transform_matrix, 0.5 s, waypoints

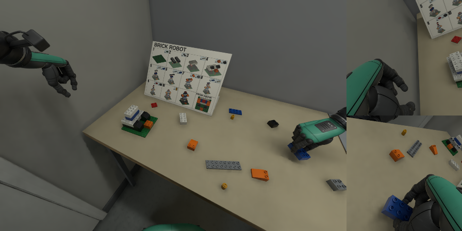R 364 -488 46, -1 0 -100, -4 100 0, 14, tips 15 26 124, 15 67 125, 7 43 66, -10 40 58, -21 39 53. L 495 315 243, 1 0 -100, -100 9 -1, 11, tips 15 -28 124, 15 -65 125, 7 -43 74, -10 -40 66, -21 -39 60. Base. Head -2 40. Camera 123 -3 486, 71 -3 -71, -4 -100 0
right matrix: -0.999 -0.041 -0.011 0.364 -0.041 0.999 0.000 -0.488 0.011 0.001 -1.000 0.046; gripper: 0.014; thumb: 0.015 0.026 0.124; index: 0.015 0.067 0.125; middle: 0.007 0.043 0.066; ring: -0.010 0.040 0.058; little: -0.021 0.039 0.053
left matrix: -0.088 -0.996 0.007 0.495 -0.996 0.088 0.002 0.315 -0.002 -0.006 -1.000 0.243; gripper: 0.011; thumb: 0.015 -0.028 0.124; index: 0.015 -0.065 0.125; middle: 0.007 -0.043 0.074; ring: -0.010 -0.040 0.066; little: -0.021 -0.039 0.060
base: 0.000 0.000 0.000
head: -0.037 0.694

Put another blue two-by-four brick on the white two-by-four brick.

right matrix: -0.999 0.037 -0.013 0.400 0.037 0.999 0.005 -0.373 0.014 0.005 -1.000 0.070; gripper: 0.001; thumb: 0.017 0.051 0.116; index: 0.018 0.043 0.117; middle: 0.007 0.044 0.063; ring: -0.010 0.042 0.056; little: -0.021 0.040 0.052
left matrix: -0.088 -0.996 0.006 0.495 -0.996 0.088 0.001 0.316 -0.002 -0.006 -1.000 0.243; middle: 0.006 -0.043 0.075; ring: -0.010 -0.041 0.066; little: -0.021 -0.039 0.058
base: 0.000 0.001 0.000
